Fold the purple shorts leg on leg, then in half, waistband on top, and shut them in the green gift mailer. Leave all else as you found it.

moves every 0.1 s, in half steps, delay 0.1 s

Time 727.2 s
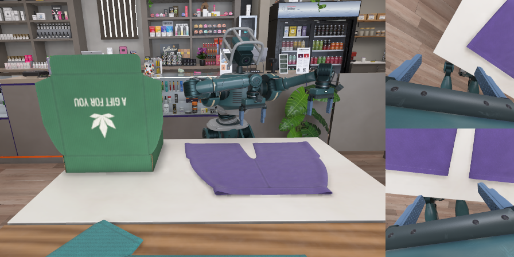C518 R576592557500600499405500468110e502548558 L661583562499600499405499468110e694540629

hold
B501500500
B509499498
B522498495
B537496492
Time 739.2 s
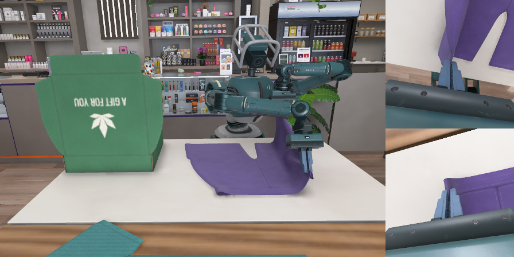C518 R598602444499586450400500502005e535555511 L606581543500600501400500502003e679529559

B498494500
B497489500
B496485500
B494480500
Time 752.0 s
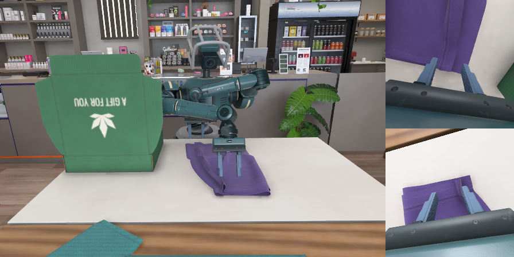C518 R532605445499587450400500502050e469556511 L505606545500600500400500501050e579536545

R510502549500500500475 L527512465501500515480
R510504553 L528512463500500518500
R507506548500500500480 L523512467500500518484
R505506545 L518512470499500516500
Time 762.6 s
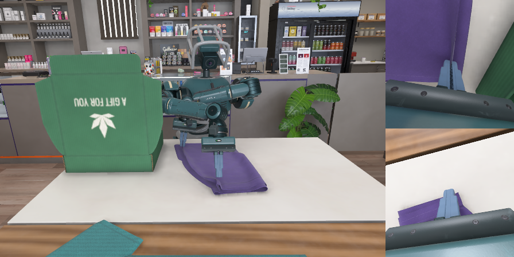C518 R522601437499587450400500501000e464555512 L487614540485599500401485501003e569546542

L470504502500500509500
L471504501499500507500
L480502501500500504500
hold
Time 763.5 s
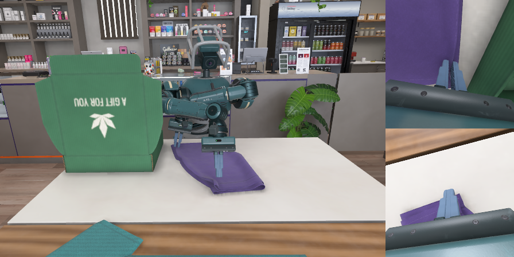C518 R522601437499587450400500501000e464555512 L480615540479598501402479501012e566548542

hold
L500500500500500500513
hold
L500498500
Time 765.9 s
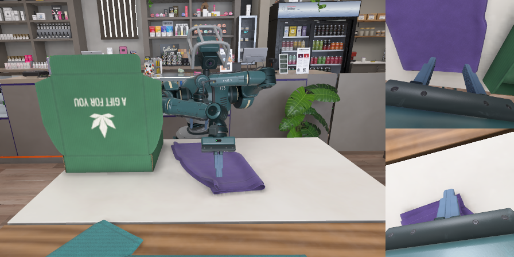C518 R522601437499587450400500501000e464555512 L509589534492600500400492501056e587535546

L589470476500500491500e560482520
L594468473500500491500
L571478481500500491500
L529492491
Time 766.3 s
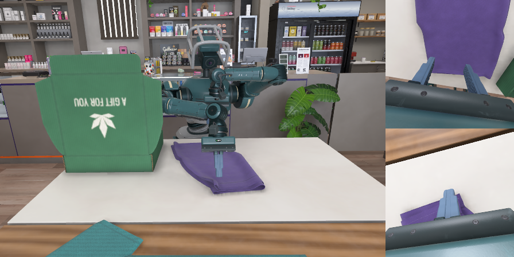C518 R522601437499587450400500501000e464555512 L529583528498600500400498501060e600532550

L504498498
hold
R500500500500500500510
R500500500500500500509 L517504480496502502500
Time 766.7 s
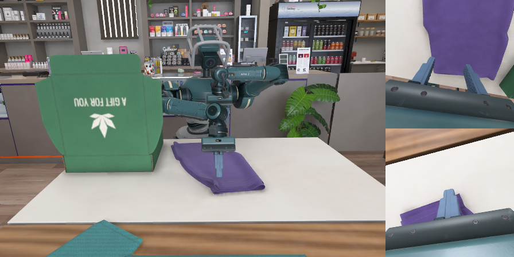C518 R522601437499587450400500501000e464555512 L531582528500600500400500502060e602532551

R499500503499498498513 L542508451490504503497
L559512435488504504500
R499500503499496498510 L559512433486504503497
R499502503501496497500 L557514432486504503500e539514514
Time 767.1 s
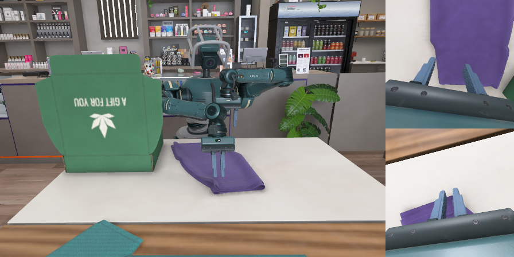C518 R522601437501586450400501500019e463555512 L540584517498600493400498504057e608535552

R500502504501496497508 L553514434486504503500
L550514435486504503500
R499502503499498498507 L547516435486504503500
R499502503501498497500 L542518435487504505497
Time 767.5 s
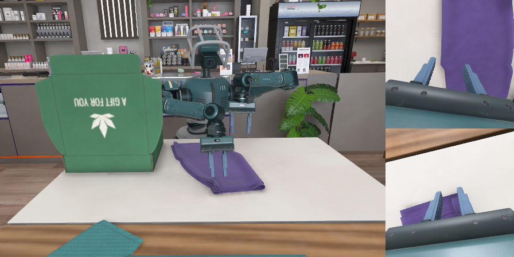C518 R522601438503586450400502497035e461555512 L552587502495598483400496508057e616539554

R499502503501496497507 L534516437487504505500
R500502504 L530516437484506504500
R500502504499496498508 L524518438484506504500e506518499
R499502503 L516518440486504503500e497514495
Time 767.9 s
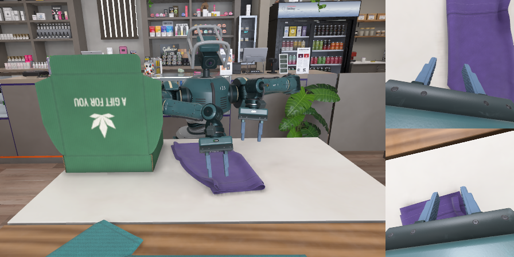C518 R522602439506586450400504495049e459556512 L559591488490596472401494512054e619544554

R499502503501496497500 L510518441486504503500e493516490
R499504503 L505520441486504503500
R499504503501496497500 L502520443487502505500
R499506503501496497500 L498522445488502504500
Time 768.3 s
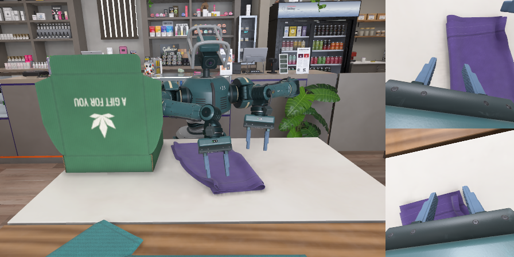C518 R522603440509586450400506492052e457556512 L562595475487592463402493516054e618548553

R499506503501496497500 L498522445488504504500
R499508503501496497500 L500524444488504504500
R499510503499494498500 L499524446488502504500
R499512503499494498500 L497526447488502504500
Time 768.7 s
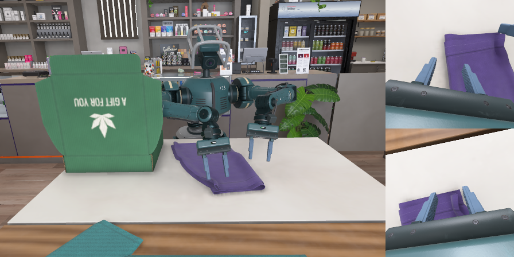C518 R521604440512586451401508489052e455557512 L561600462483588456402491519054e614554549

R499512503501496497500 L497526447487502505500
R499512503501496497500 L497528447487502505500e476524488
R499512503501496497500 L498528449488502504500e470524486
R498508501 L499520464492502502500e476518488
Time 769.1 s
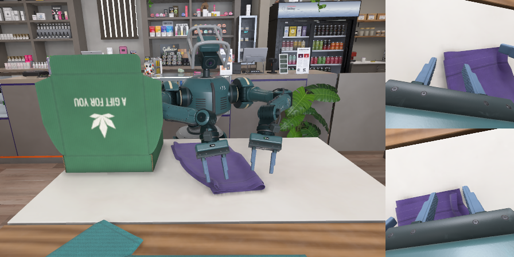C518 R521607441516586452402510485052e453559512 L561606450480583448403490521054e608560546

R500504500499498498500 L499508485
L501500497
hold
L500500500498500501497
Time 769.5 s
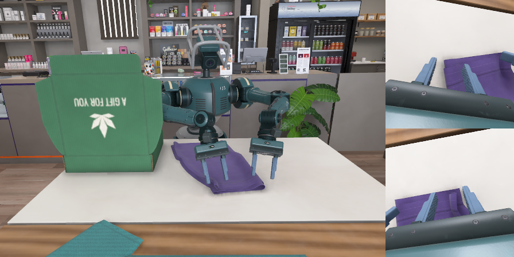C518 R521608441517586452402511484052e452560513 L561608447479582446403490522054e605562544

R500504500 L497504499
R501512497 L494510497500500500500
R501518497 L488514495
R501518497 L488516495
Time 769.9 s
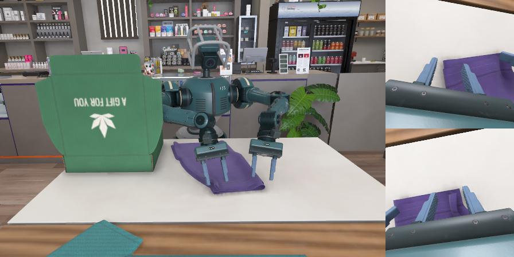C518 R521610441517586452402511484052e452560512 L560610447479581446403489522051e604563544

R502514499 L492514497
R502512499 L495514498
R502512499 L496512500
R500512500 L497510499
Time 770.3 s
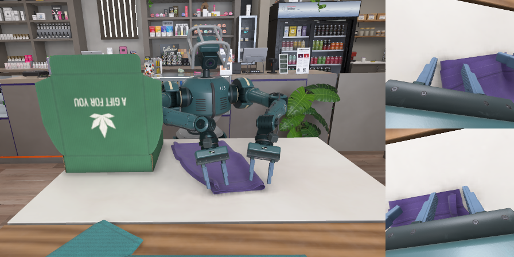C518 R522613440517586452402511484052e453562512 L558613446479582446403489522051e602565543

R500512500 L499510498
R500510500 L498510501
R500510500 L498510501
R500508500 L500508500
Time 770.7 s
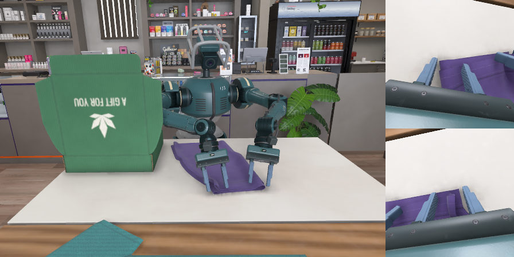C518 R522615440517586452402511484052e453563512 L557615446479581446403489522051e602566543

R500508500 L500508500
R500508500 L500508500
L500506500
hold
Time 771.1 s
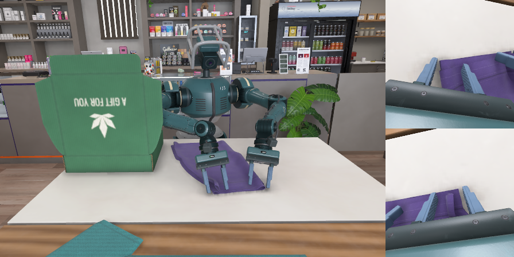C518 R522616440517586451402511484052e453564512 L557617446479581446403489522051e602567543

hold
R503506501502500499494 L498502501501500502493
R505506502503500496488 L496502500502500504487
R508506503502500495500 L496504500502500504500
R504506500501500497490 L497504499502500504490
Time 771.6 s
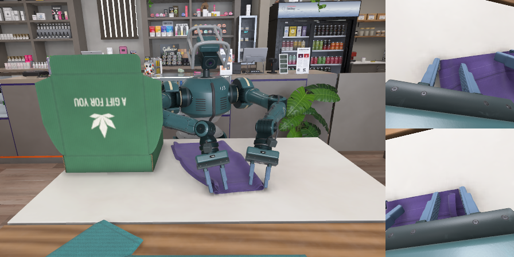C518 R522616440519586452402513484041e453564512 L557617446477581447403487522038e601567543

R505506502502500495490 L498502501501500506500
R504506500502500495493 L498504501501500506490
R504506500502500495500 L497504499501500506500
R504506500502502495490 L497504499503500505495
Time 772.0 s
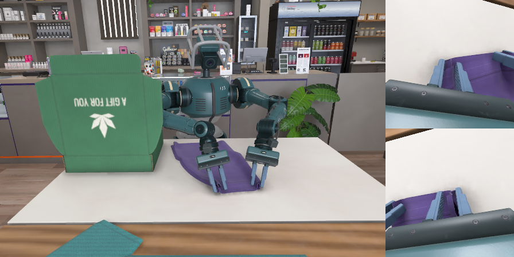C518 R524616441523585452403517484025e453565512 L556617447473581447404483523022e602568544

R507504501502500495500 L497504499503500505500
R504506500503500496494 L497504499502498504492
R504506500 L496504500502498504500
R504506500502500499495 L496504500502500504496
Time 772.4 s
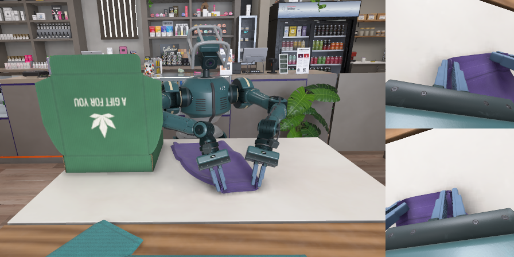C518 R525616441526584453403521484012e452565512 L555616447470580448405479522011e602569544

R507504501
R507504501 L498506501
L497506499500500500500
L497506499
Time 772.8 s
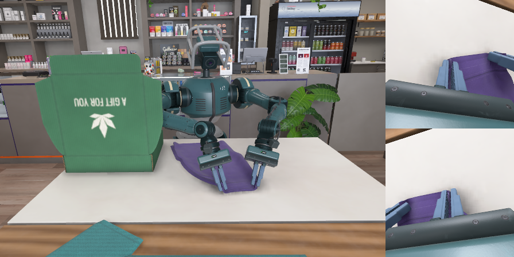C518 R526616441526584453404521484007e453565512 L554616447469580448405477522007e602569544

R502504499
hold
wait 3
R503496501 L498494501
R502484504 L499482503
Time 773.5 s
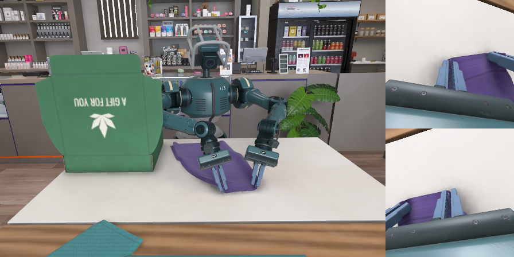C518 R526616441526585453404521484007e453565512 L554616447469580448405477522007e602569544

R501474506 L500472504
R499466507 L499464507e511472503
R498460510498502501500 L498456513497500499500e516466505
R498452517496500500500 L498450517496500500500
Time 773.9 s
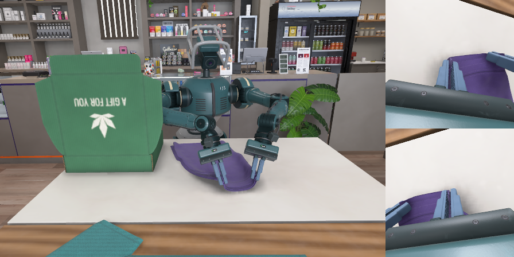C518 R527610442526585453403521484007e452563512 L554610448469580448405478522007e604566544

R497444524496500500500 L497444524496500500500
R495438530496500500500 L497440529496500500500
R495438534496500500500 L496440536496500500500
R495442539496500500500e474468511 L495442539497500499500
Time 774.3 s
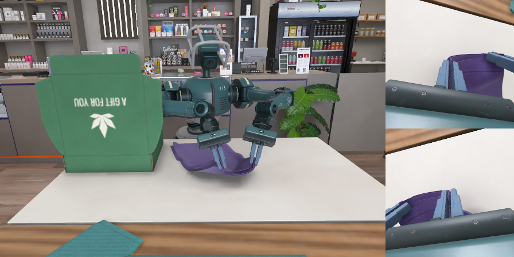C518 R526597448526583450403520484007e448557514 L553597454469578445405478522007e610559547

R495446541497500499500e477466512 L495446541497500499500
R494450544497500499500 L495450546496500500500
R495452550496500500500 L495454550496500500500
R496452556495500498500 L495454555496500500500e528466524
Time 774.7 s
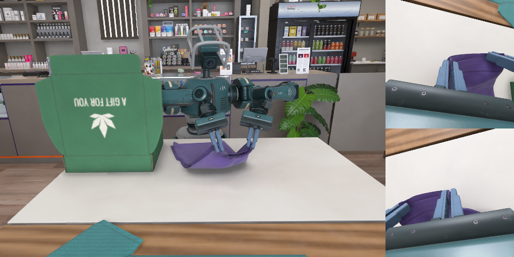C518 R524586458526581448404520483007e443550516 L552585464470576442405480523007e617552551

R493456560 L493456560497502499500e527464526
R492460558497500499500 L493460560497502499500
R496476536 L494478537497500499500
R499494512
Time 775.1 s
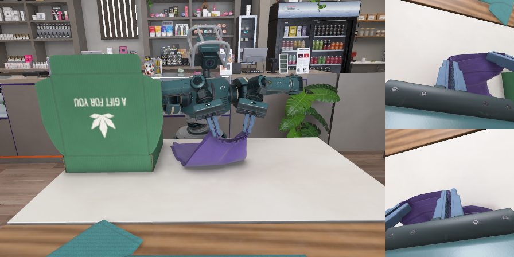C518 R523576471527579445404521483007e437545519 L551576476470574440405481524007e624546557

hold
L500500500
hold
B499500500
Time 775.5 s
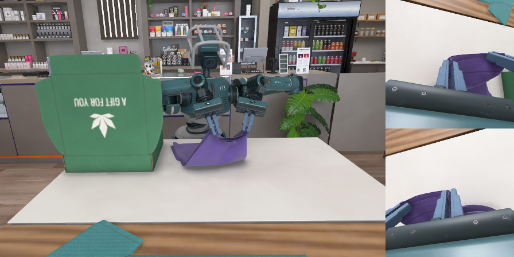C518 R523576471527579445404521483007e437545520 L550576477470574440405481524007e624545558

B493501500
B481503500
B467505500
B455506500
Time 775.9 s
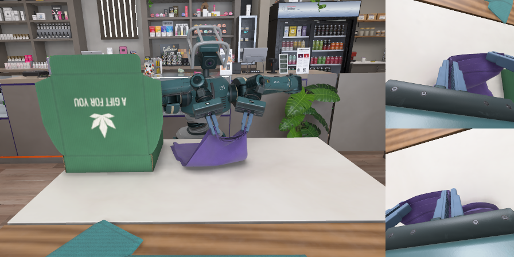C518 R523577476527579445404521483007e437545523 L550576482470575440405481524007e624545561

B447507500
B442508499
B440508499
B441508500
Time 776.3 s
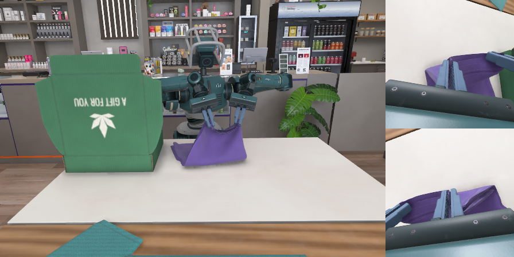C518 R520577500527579445404521483007e434545546 L547576506470574440405481524007e621545583

B447507500
B456506500
B466505500
B478503500
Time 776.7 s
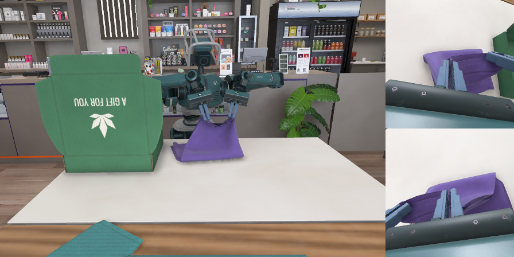C518 R517576523527579445404521483007e431545570 L544576529470574440405481524007e618545607

hold
hold
hold
hold
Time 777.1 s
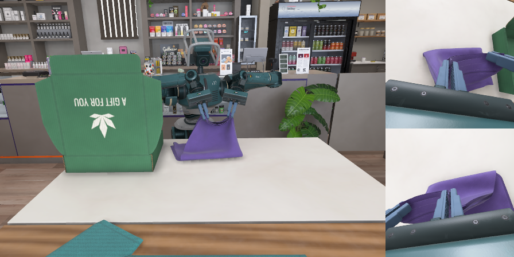C518 R516577526527579445404521483007e430545575 L544576532470574440405481524007e617545613

hold
hold
hold
hold
hold
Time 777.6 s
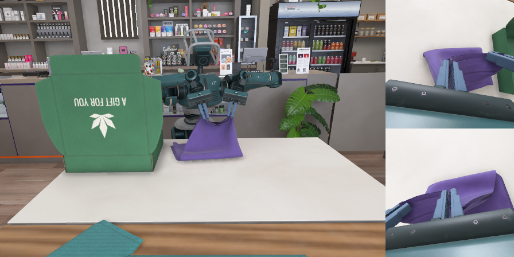C518 R516576526527579445404521483007e430545575 L544576532470574440405481524007e617545613

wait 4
R500506500493500499500 L502506499493500499500
R500512500486500499500 L502514499486500499500
R500516500481500499500 L501518502483500498500
R501516502481500499500 L499518503481500499500
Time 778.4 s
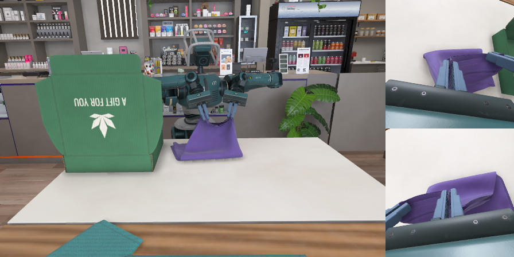C518 R516578526527576441404520482007e429546575 L544578532471571436405483525007e619546614

R500518504481498499500 L499518503481500499500
R500520504481498499500 L500520504483500498500
R500520504483500498500 L500520504483500498500
R501522506483500498500 L501522506481500499500e510514506
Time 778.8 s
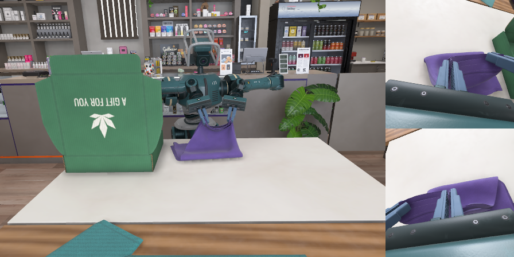C518 R516582527528566431404518478007e427549576 L544582532472562427404488527007e622549615

R499524507483500498500 L500524509483500498500e509520504
R500524509486500499500 L498524510486500499500e508526503
R499528512487500500500 L499526512487500498500
R498528513486500499500 L500528513487500498500
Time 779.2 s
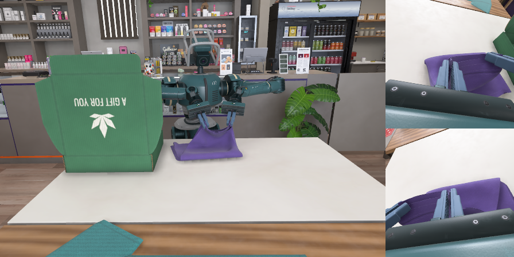C518 R516587528529557423404517476007e426553575 L544587534473553420404493528007e624554616

R497532515486500499500 L497530515486500499500
R498532517488500499500 L497532515486500499500
R499532519488500499500 L498532517486500499500
R498532517486500499500 L499532519488500499500
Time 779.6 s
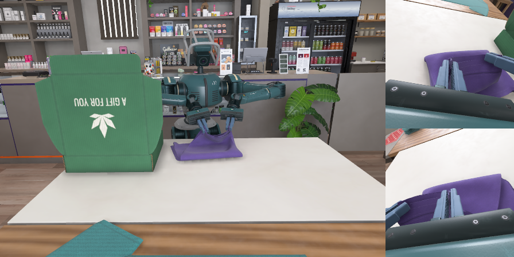C518 R516594532530548418405516475007e425558575 L543594537473544414404497528007e626562617

R499522512 L498520513493500499500
hold
hold
hold
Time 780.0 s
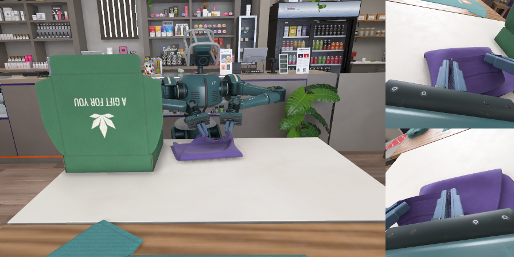C518 R516598534530543415405515474007e426562575 L543598540474539412404499528007e626568618

hold
L500500500
hold
R499498498
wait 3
R502472490 L502472490
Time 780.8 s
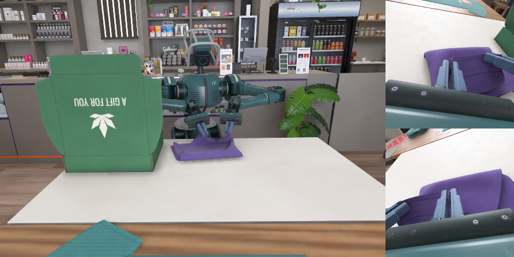C518 R516598534530543415405515474007e426562575 L543598540474540412404499528007e626568618

R503444480e499486503 L503444480e498458496
R502436474e497462504 L502434474e494450497
R502442470 L502440470e496458497
R505446466 L505448466e490466494
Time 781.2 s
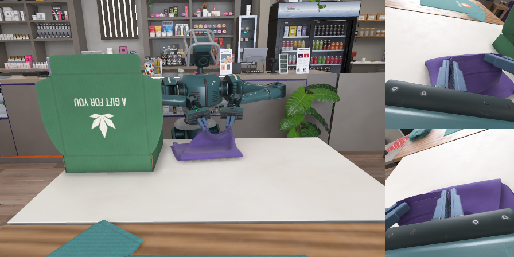C518 R516589530530543415405515474007e425557575 L543588536474540412404499528007e626561617

R506456463 L506456463e490472494
R504464460 L506464461e490476494
R504474457 L506474456e486480491
R505482450 L507484449
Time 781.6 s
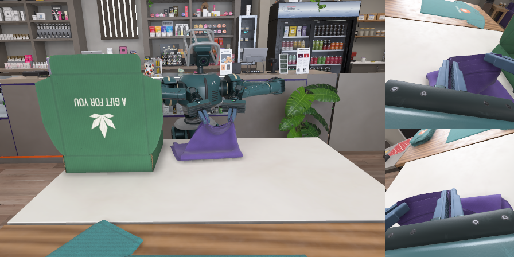C518 R517578522530543415405515474007e426552575 L544578528473540412404499529007e623554616

R508490442 L506490443502500499500
R508492435503500501500 L508492435
R508494426 L508492426503500501500
R509494423 L510494425
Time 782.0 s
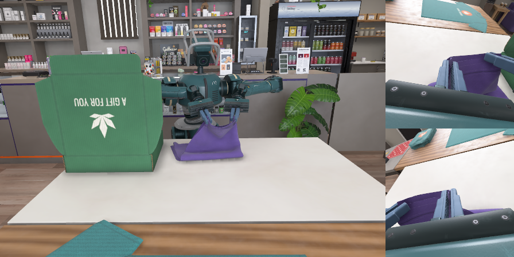C518 R519575509530544415405515474007e430551574 L546575515474540412404499528007e618552612

R508496426502500499500 L510494425e457488473
R507496435 L508498435502500499500e458490477
R505500445 L507498444e462498479
R505510454501500502500 L507510453
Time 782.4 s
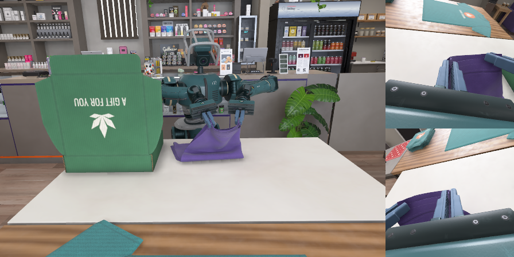C518 R521574493530545416405515474007e437551571 L548574499473542413404498529007e609550606

R505522461 L505522461
R506538468 L504536469500500500500
R503548471 L503548471
R502550478 L504550478
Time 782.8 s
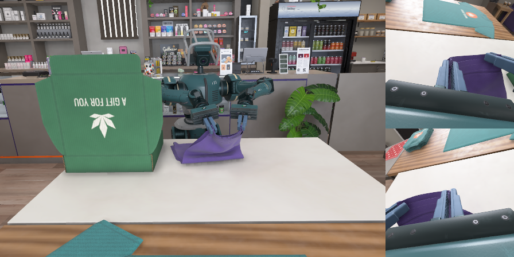C518 R522579484530546416404515474007e442554569 L549579490473542413404498529007e603554602

R500546487 L502548487
R500540500 L499540498
R500534509 L497534508
R498528517 L498528517e514510506
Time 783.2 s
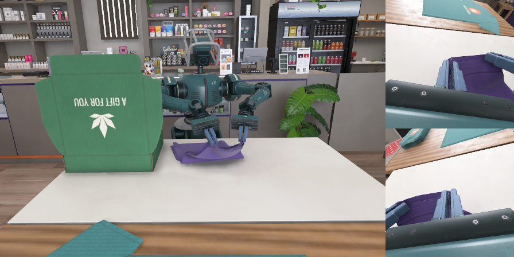C518 R522589481530546416405515474007e444559568 L549589487474542413404498528007e600560600

R496524522 L498524522e517506507
R495518525 L498518526
R497512529 L497514529
R497510533497498499500 L497510533498500501500
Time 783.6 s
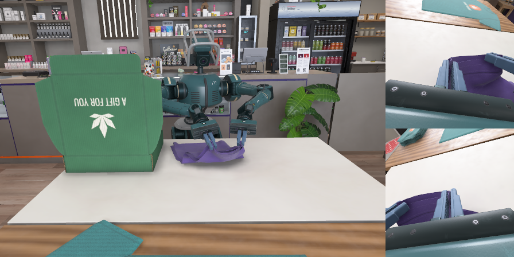C518 R521595485530546416404515474007e441562569 L549595491474542413404498528007e604562602

R495508539 L495508539
R494508544 L494508544497500499500
R494506548 L494508548
R494506553498500501500 L495506555
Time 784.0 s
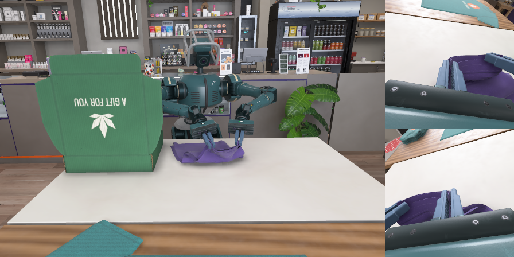C518 R520597494531544416405515473007e436563570 L548597500474541413404499528007e610566605

R494504557 L494504557
R493504565497500499500e477496508 L491502564497500499500e533508523
R494502562e479498507 L492502563
R495500539 L495500539
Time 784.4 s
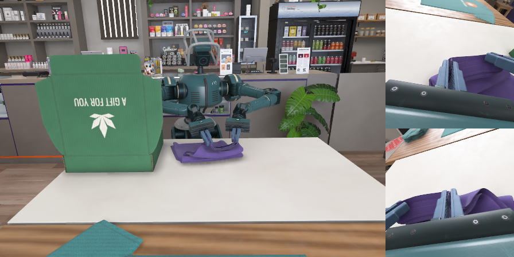C518 R519598507531543415405515473007e431564572 L546598513474540412404500528007e617569610

hold
hold
hold
hold
